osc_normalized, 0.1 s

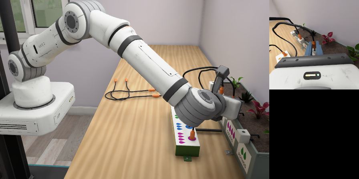R 783 -201 157, 63 72 -27, 75 -66 0, 12. Base. Camera 544 -823 464, -7 91 -41, 100 8 0

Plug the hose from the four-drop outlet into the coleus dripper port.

[0.003, 0.006, -0.017, 0.000, 0.000, 0.000, 1.00, 0.000, 0.000, 0.000]
